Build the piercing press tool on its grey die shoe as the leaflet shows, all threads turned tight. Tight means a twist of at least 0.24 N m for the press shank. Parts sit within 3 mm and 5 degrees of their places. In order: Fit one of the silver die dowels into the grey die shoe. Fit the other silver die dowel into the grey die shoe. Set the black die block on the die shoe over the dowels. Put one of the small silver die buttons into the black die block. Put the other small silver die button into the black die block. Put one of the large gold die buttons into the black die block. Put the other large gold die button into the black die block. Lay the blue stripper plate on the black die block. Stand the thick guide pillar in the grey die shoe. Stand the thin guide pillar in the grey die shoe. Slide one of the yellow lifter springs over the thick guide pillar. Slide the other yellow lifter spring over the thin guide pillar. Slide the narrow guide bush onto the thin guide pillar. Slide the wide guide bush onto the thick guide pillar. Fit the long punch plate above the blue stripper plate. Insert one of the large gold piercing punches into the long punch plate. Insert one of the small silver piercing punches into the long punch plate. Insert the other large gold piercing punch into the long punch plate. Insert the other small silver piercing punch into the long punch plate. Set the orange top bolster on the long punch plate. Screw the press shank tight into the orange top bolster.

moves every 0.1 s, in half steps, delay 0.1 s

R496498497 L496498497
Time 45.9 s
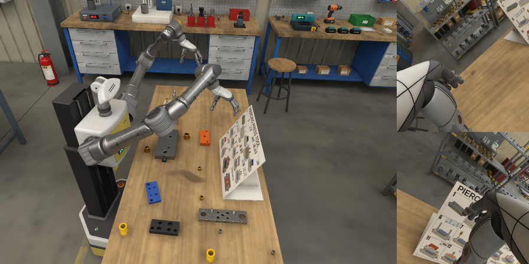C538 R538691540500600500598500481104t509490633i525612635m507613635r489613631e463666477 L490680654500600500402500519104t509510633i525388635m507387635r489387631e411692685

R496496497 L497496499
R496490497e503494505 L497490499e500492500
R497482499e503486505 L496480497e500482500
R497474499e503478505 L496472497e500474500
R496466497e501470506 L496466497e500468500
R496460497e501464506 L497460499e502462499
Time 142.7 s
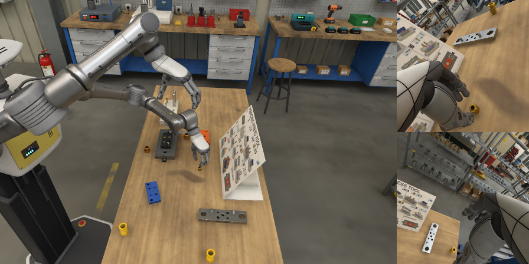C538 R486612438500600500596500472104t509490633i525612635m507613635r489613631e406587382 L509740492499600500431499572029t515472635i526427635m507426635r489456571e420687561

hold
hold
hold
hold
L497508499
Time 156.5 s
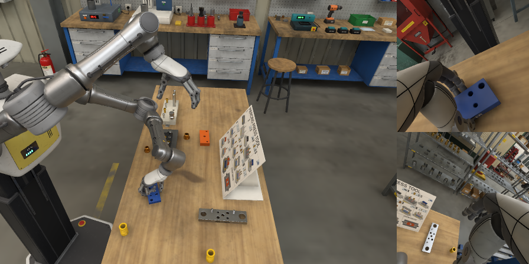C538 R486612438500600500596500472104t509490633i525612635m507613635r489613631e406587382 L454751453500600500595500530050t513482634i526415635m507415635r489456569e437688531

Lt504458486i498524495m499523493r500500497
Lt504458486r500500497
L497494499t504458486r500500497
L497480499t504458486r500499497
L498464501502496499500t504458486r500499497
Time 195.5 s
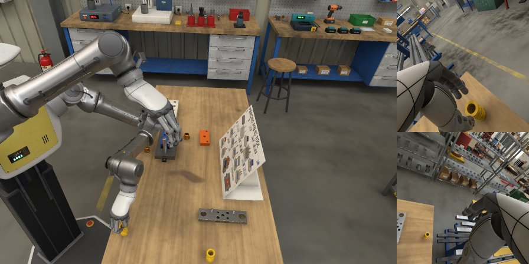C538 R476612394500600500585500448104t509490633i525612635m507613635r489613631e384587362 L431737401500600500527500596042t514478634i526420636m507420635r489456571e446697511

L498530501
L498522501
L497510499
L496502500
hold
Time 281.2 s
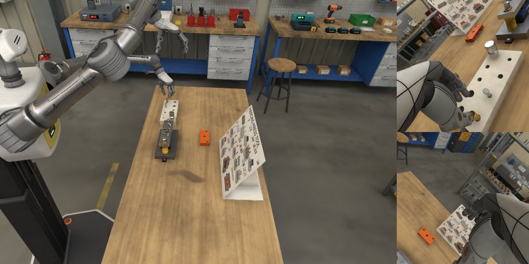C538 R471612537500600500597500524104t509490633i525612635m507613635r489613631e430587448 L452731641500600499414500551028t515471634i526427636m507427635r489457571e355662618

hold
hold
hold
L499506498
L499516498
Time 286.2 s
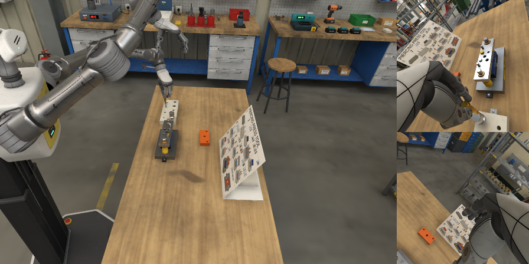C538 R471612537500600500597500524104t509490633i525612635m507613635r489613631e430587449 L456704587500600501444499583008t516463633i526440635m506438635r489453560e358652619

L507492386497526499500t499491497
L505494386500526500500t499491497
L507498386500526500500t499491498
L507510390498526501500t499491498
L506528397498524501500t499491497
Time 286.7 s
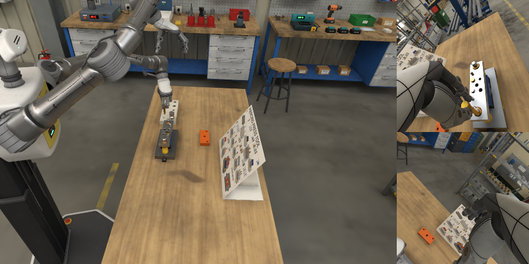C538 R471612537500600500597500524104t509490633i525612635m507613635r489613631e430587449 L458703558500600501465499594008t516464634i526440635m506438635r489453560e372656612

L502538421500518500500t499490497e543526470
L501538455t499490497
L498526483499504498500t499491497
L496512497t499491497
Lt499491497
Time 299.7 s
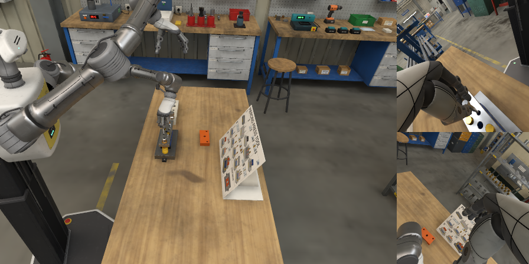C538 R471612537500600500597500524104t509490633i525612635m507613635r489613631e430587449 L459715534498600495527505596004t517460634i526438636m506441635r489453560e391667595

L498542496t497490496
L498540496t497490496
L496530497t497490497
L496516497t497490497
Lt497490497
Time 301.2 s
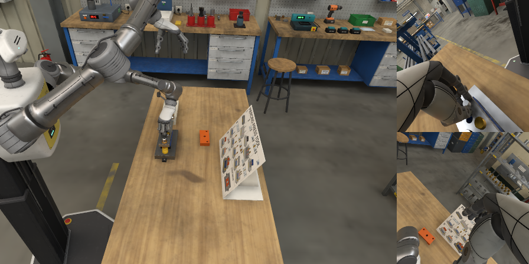C538 R471612537500600500597500524104t509490633i525612635m507613635r489613631e430587449 L459726534498600495527505596009t516462634i526435636m506439635r489453560e391672594

Lt498510499i500491499m500489500r500501505
Lt498512499i500490499m500488500r500501506
L496496497t498512500i500490500m500489500r500501506
L496482497t498511500i500490500m500489500r500501505e508486498
L501464497500498500500t498510500i500490500m500489500r500502504
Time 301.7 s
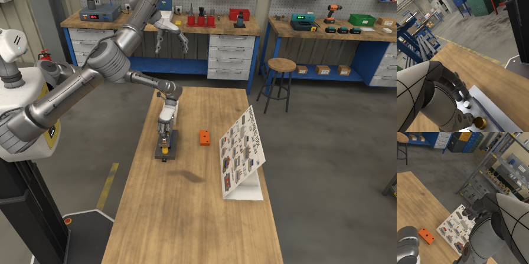C538 R471612537500600500597500524104t509490633i525612635m507613635r489613631e430587449 L459725534498600495527505596039t514477634i526421635m506422635r489455568e391670594

L512450503501486502500t498510500i500489500m500489500
L523448507501474502500t499509500i500491500m500491500
L534468510501468502500
L537492511503464501500
L539510512503462501500
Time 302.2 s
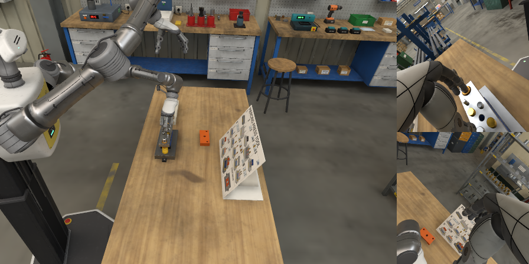C538 R471612537500600500597500524104t509490633i525612635m507613635r489613631e430587449 L465716536497600496508505600066t512490634i526408635m507409635r489457571e391666596

L539516512502460499500
L538520510502460499500
L537520511502462499500
L537518511502462499500e503504496
L537518511504462498500
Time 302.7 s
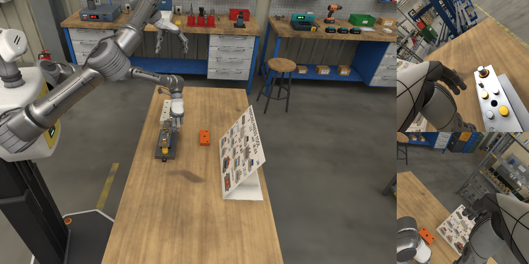C538 R471612537500600500597500524104t509490633i525612635m507613635r489613631e430587449 L476720540497600496473503596066t512491634i526408635m507408635r489457571e391667596

L539518512504460498500
L539520512501462497500
L538520510501462497500
L537520511504462498500
L537518511504460498500
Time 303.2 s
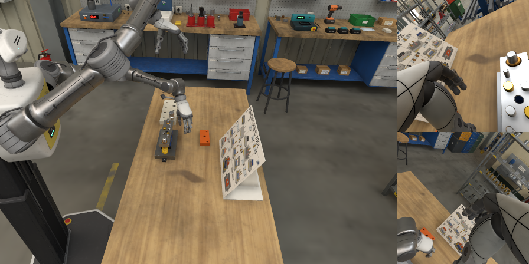C538 R471612537500600500597500524104t509490633i525612635m507613635r489613631e430587449 L487726544498600497441501581066t512491634i526408635m507408635r489457571e392670594

L538518510502460499500
L538520510502462499500
L538520510504462498500
L538518510503462496500
L538518510503462496500
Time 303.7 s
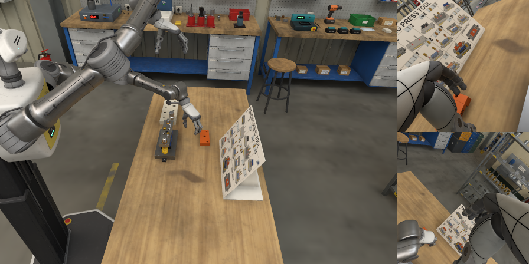C538 R471612537500600500597500524104t509490633i525612635m507613635r489613631e430587449 L498731548498600498416500555066t512491634i526408635m507408635r489457571e395673589

L537520513504460498500
L537520511504460498500
L538520510504462498500
L538520510504462498500
L536518509504462498500
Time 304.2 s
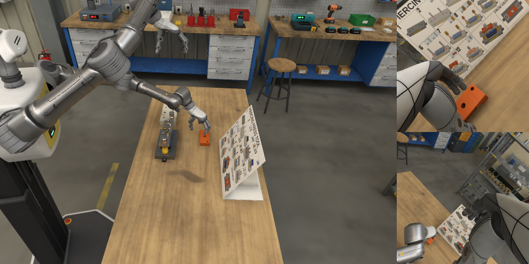C538 R471612537500600500597500524104t509490633i525612635m507613635r489613631e430587449 L509737551499600499402499522066t512491634i526408635m507408635r489457571e400678580

L533516508504464498500
L525512506503472496500
L517508503501482497500
L506504499502492499500
L499498498
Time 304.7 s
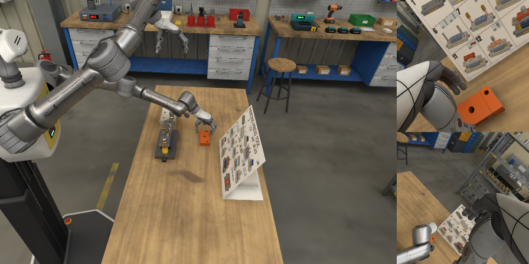C538 R471612537500600500597500524104t509490633i525612635m507613635r489613631e430587449 L516740554500600499400500497066t512491634i526408635m507408635r489457571e404680572

hold
hold
hold
hold
L496508497e506498490
L496518497e505502487
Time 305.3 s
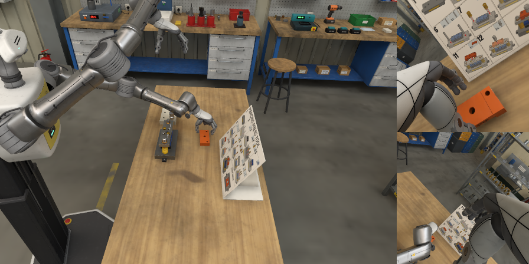C538 R471612537500600500597500524104t509490633i525612635m507613635r489613631e430587449 L516741554500600500400500497066t512491634i526408635m507408635r489457571e404680572

L496528497e503510479
L496534497e505514473
L496530497e504512476
L496520497
L496508497
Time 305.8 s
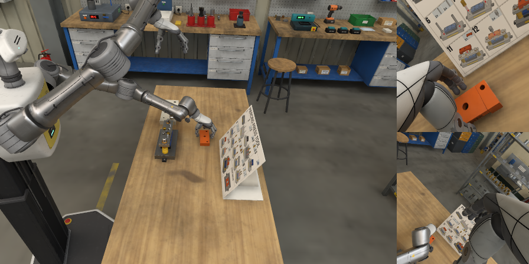C538 R471612537500600500597500524104t509490633i525612635m507613635r489613631e430587449 L516749554500600500400500497066t512491634i526408635m507408635r489457571e404683569

L496500497
hold
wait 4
L495498498
hold
hold
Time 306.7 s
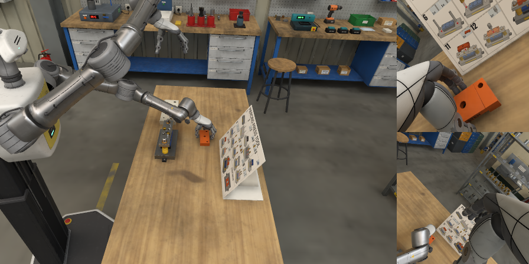C538 R471612537500600500597500524104t509490633i525612635m507613635r489613631e430587449 L516750554500600500400500497066t512491634i526408635m507408635r489457571e404683569

L496496497
Lt501497500i500502500m500502500
Lt501493500i500506500m500505500
Lt502490500i500509500m500508500
Lt502489500i500511500m500510500
Lt502490500i500507500m500511500
Lt501487498i499506499m500506498r500500499
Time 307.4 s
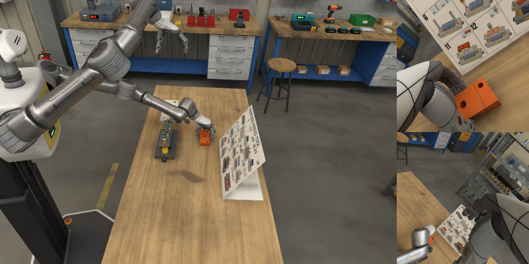C538 R472612537500600500597500524104t509490633i525612635m507613635r489613631e430587449 L516749554500600500400500497052t513483634i526415636m507416636r489457571e404683569

Lt502470493i498513498m500513496r500500497
Lt504458487i498520496m500519493
Lt504459487r500500497
Lt504458486i498523495m499522493r500500497
Lt504458486r500500497
Lt504458486r500500497
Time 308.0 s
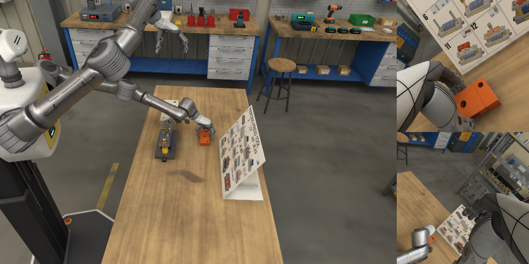C538 R471612537500600500597500524104t509490633i525612635m507613635r489613631e430587449 L516750554500600500400500497049t513481634i526416635m507415635r489457566e404683569

L498494496t504458486r500499497
L496480497t504458486r500499497
L494460496t504458486
L483426493t504458486r500499498
L467396487t504458486
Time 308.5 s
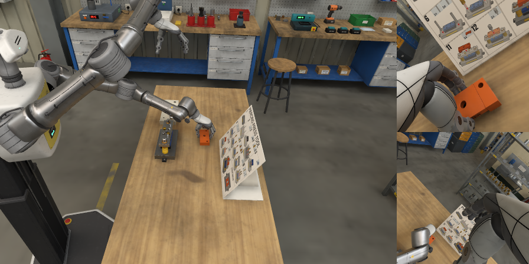C538 R472612537500600500597500524104t509490633i525612635m507613635r489613631e430587449 L515746554500600500400500497050t513481634i526416635m507415635r489456562e402681574

L445392482499502498500t504458486r500499499
L429404477t504458486r500498499e468474562
L417420471501502502500t504458486e463478558
L412430469501504502500t504458485e463482551
L405440468t504458485e461486548
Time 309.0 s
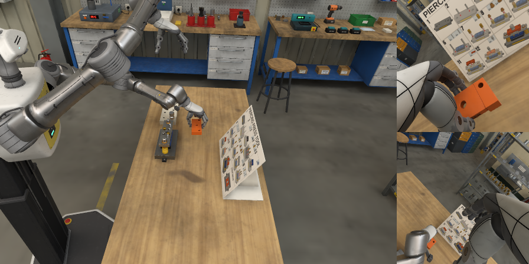C538 R471612537500600500597500524104t509490633i525612635m507613635r489613631e430587449 L499723549501600501400502498049t513481634i526416635m507416635r489453560e392676591

L402444467499504503500t504458486e461486543
L399446466t504458486e463488538
L399452466t504458486e466488534
L399468466499502503500t504458486e466496530
L407488467499504503500t504458486e467504523
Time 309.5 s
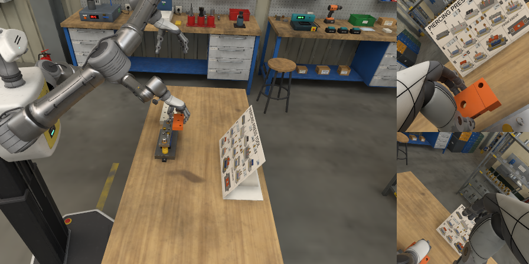C538 R471612537500600500597500524104t509490633i525612635m507613635r489613631e430587449 L473711542502600500400502500049t513481634i526416635m507415635r489453560e380675602

L439508479t504458486e477512511
L472520487t504458485e489514501
L490516494t504457485e496510497
Lt504457485e500500500
Lt504458486
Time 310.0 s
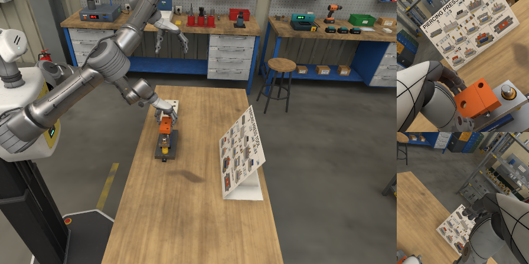C538 R472612537500600500597500524104t509490633i525612635m507613635r489613631e430587449 L462715538501600500400501502049t513481634i526416635m507416635r489453560e376678603

Lt504458486
L496494497t504458485
L498504496501500502500t504457485
L498516496502500504500t504457485
L498520496t504458486
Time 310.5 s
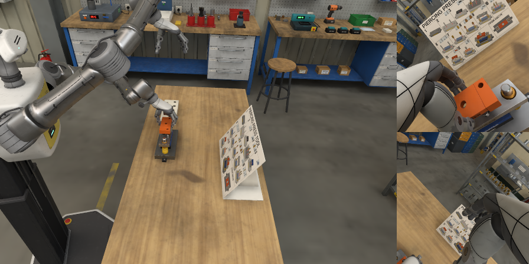C538 R471612537500600500597500524104t509490633i525612635m507613635r489613631e430587449 L462716538500600500400500502049t513481634i526416635m507416635r489453560e376678603

L499520498501500502500t504458486
L498520496t504458485
L496516497t504457485
L496506497t504457485
Lt504458485
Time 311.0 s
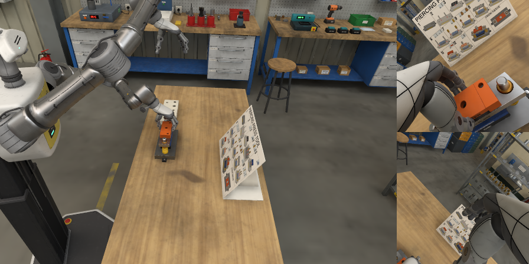C538 R472612537500600500597500524104t509490633i525612635m507613635r489613631e430587449 L462724538498600500400498502049t513481634i526416635m507416635r489453560e375682602

Lt504458485
Lt504458486
L498498496t502467491i498517497m499517495
Lt501488498i499506499m500506499
Lt500500499i500499500m500499500
Lt500501500
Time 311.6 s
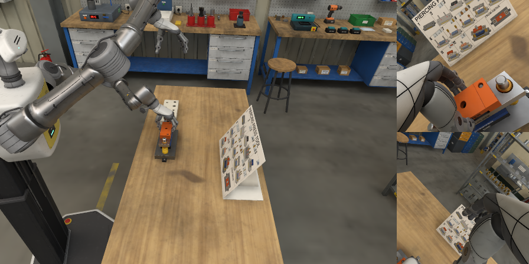C538 R471612537500600500597500524104t509490633i525612635m507613635r489613631e430587449 L462724538499600500400499502052t513483634i526415635m507415635r489453560e375682602

Li500499500m500499500
Li500499500
Lt500501500i500497500m500497500
Lt499506500i500494500m500493500r500502503
Lt498510499i500492500m500491500r500503507
Lt499506500m500495500r500503507
L497496499t500501500i500498500m500499500r500501506
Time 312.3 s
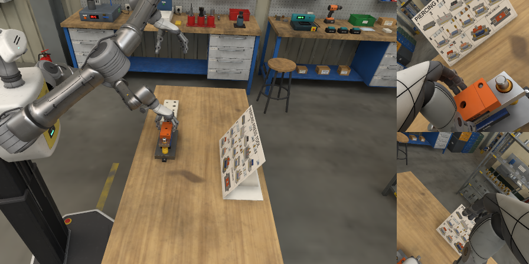C538 R471612537500600500597500524104t509490633i525612635m507613635r489613631e430587449 L462724538498600500400498502069t512491634i526406635m507406635r489456565e375682602

L497482499i500501500m500502500r500500504
L497468504500502500500i499503500m500503500r500500503
L500456531500506500500m500502500
L501456562499508498500i500501500
L502478586499510498500r500500501e456454543
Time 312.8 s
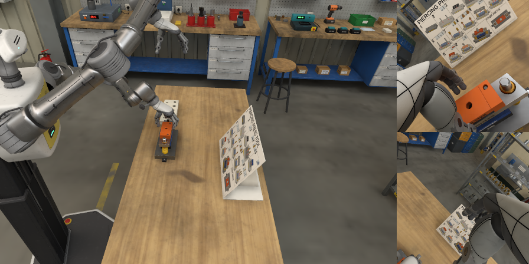C538 R472612537500600500597500524104t509490633i525612635m507613635r489613631e430587449 L462717543499600500400499505067t512491634i525408635m507408635r489456571e372676607

L501504599500512500500
L501520604500514500500
L502528601499514498500
L501530599499514498500
L502530597501514497500
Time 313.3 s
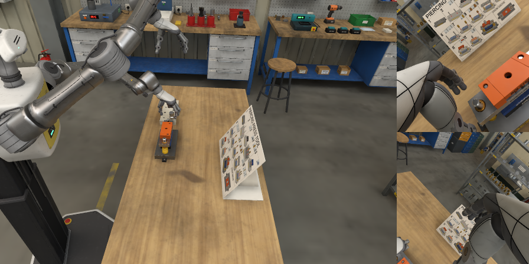C538 R471612537500600500597500524104t509490633i525612635m507613635r489613631e430587449 L463721569499600500401499517067t512491634i526408635m507408635r489456571e359668616

L502532597501512497500
L501530590499510498500
L501520571499508498500
L499512545502506499500
L498504519
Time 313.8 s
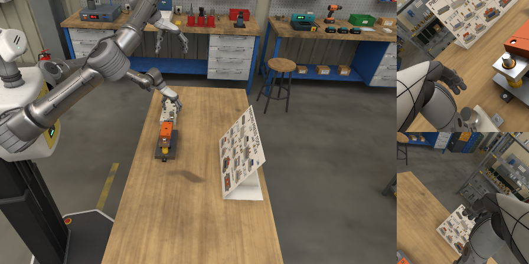C538 R471612537500600500597500524104t509490633i525612635m507613635r489613631e430587449 L464728591500600499404500526067t512491634i526408635m507408635r489456571e354665618

hold
hold
hold
Lt500498500i500502500m500502500
Lt501495500i500506500m500505500
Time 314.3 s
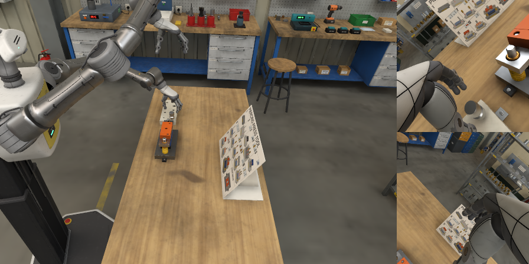C538 R471612537500600500597500524104t509490633i525612635m507613635r489613631e430587449 L464729594500600500404500527067t512491634i526408635m507408635r489456571e354665618

Lt501492500i500509500m500508500
Lt502490500i500505500m500505500
Lt501496500i500505500m500505500
L498498496t500497500i500504500m500505500
L499510498t500498500i500502500m500502500
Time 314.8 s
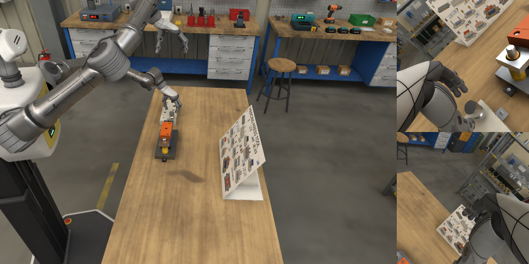C538 R471612537500600500597500524104t509490633i525612635m507613635r489613631e430587449 L464729594500600500404500527048t513481634i526417635m507416636r489456571e354665618

L499526498t501484498i499507499m500508498r500500498
L498542496t500499500i500501500m500501500r500501500
L498552496t500494499i500505499m500505499r500500499
L498544496t499506501i500498501m500497501r500500501
L498530496
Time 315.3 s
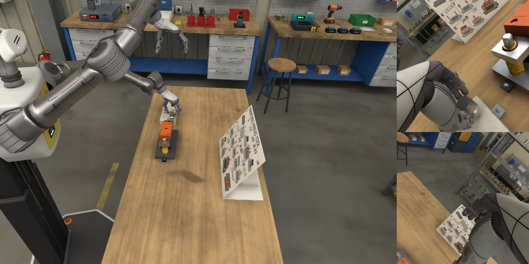C538 R471612537500600500597500524104t509490633i525612635m507613635r489613631e430587449 L464739594500600500404500527035t515474633i526423635m507423635r489457571e355671616

L498514496
Li500499500
Lt500501500
hold
Lt500498500i500503500m500502500
Lt501495500i500506500m500505500
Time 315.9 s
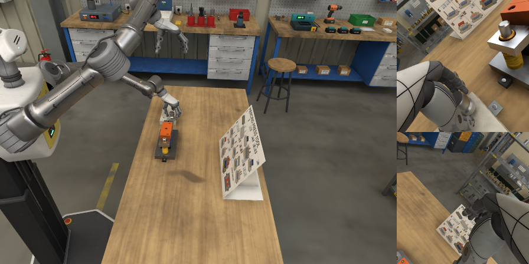C538 R471612537500600500597500524104t509490633i525612635m507613635r489613631e430587449 L464742594500600500404500527042t514478634i525420636m507420635r489457571e355672616

Lm500505500
Lt501496500i500506500m500505500
Lt501496500i500506500m500505500
Li500506500m500505500
Lt501496500i500501500m500505500
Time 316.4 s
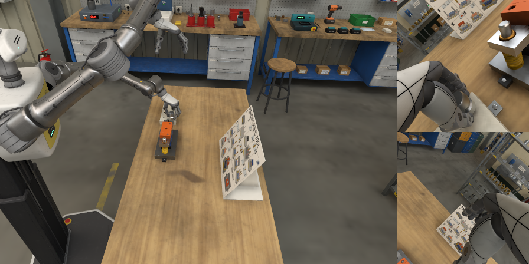C538 R471612537500600500597500524104t509490633i525612635m507613635r489613631e430587449 L464742594500600500404500527027t515472634i526429636m507428636r489457571e355672616

Lt500501500m500505500
Lt500496499i500505499m500502499
Lt501488497i499509497m500505497r500500498
L496494497t502482496i499510498m500506497r500500497
L496480497t501483496r500500497
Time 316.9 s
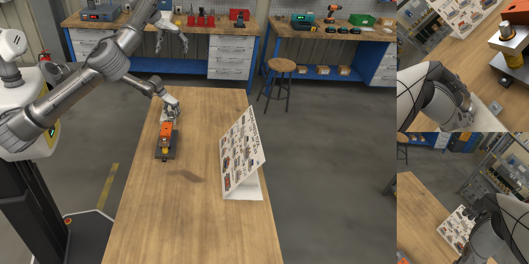C538 R471612537500600500597500524104t509490633i525612635m507613635r489613631e430587449 L464742594500600500404500527025t515472634i526431636m507431635r489457570e355672616

L498458496t501483496i498509498m500506498r500500497e505474506
L500424496t502482495i498511497m499508497r500500497
L497398490t502479494i498512496m499509497r500500497
L497386475t502479493m499509496r500500497
L496392455t502479494i498513496r500499497
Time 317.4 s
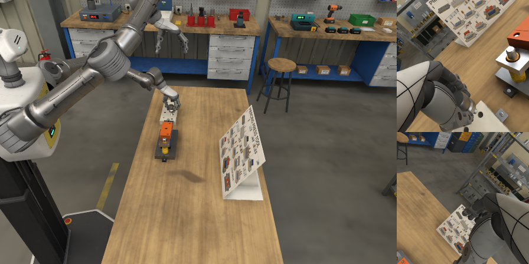C538 R471612537500600500597500524104t509490633i525612635m507613635r489613631e430587448 L464723592501600500404501527024t515471634i526430636m506431635r489456565e354661619

L496410428t502479493r500499497
L496430409t502479494r500499497
L495452393t502479494r500499498
L494472385t502479494
L494484383t502479493m500508497r500498499
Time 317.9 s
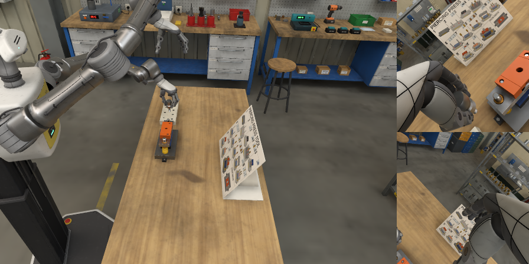C538 R471612537500600500597500524104t509490633i525612635m507613635r489613631e430587449 L463707568500600500404500527024t515471634i526431636m506431635r489455561e360659617

L494488383t502479493e554520474
L494492385t502479494
L494498392t501479494
L495508420t501479494
L495514453t501479494
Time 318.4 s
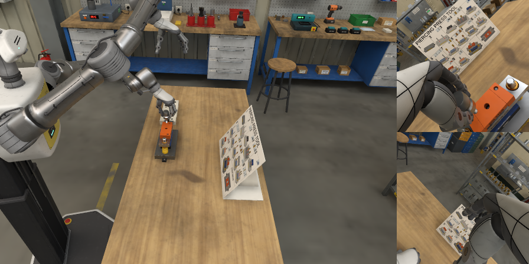C538 R472612537500600500597500524104t509490633i525612635m507613635r489613631e430587449 L462707541500600501404500527024t515471634i526431636m506431635r489453560e373666609

L497510479t501479494
Lt501479494
L496498497t501479494
Lt501479494
L498496496t501479494
